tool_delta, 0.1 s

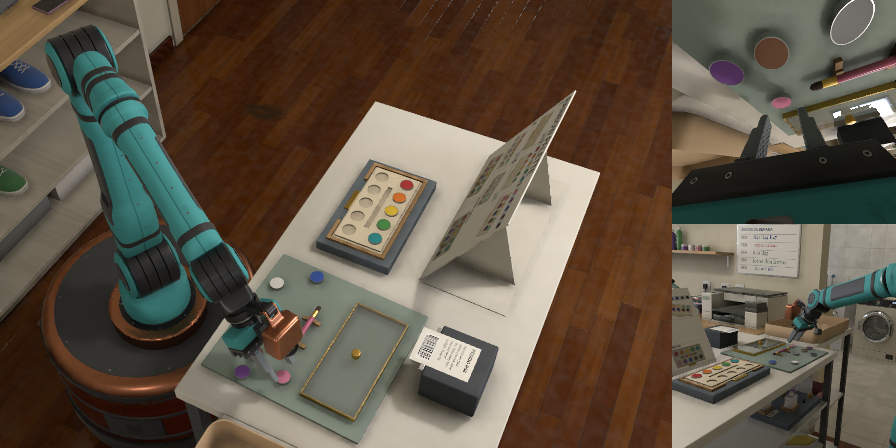R -97 1280 757, 45 82 -35, 61 0 79, 38. Camera 1328, 0 76 65, 100 0 0

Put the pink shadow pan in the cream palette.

R502500506
